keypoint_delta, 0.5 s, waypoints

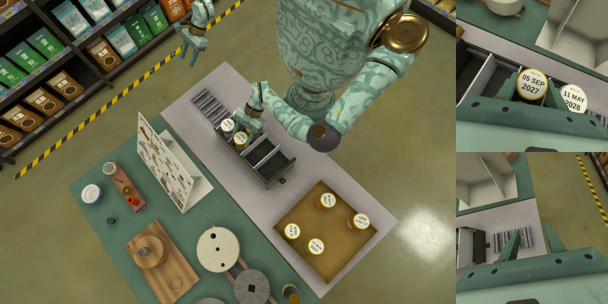R -302 957 741, -49 77 -42, -65 0 76, 50. L -89 1025 400, -42 73 -53, -78 0 63, 55. Base. Camera 1173, -13 94 32, 99 13 0

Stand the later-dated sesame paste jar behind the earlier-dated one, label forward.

R500500500 L500501501506500495493500505 B500500500
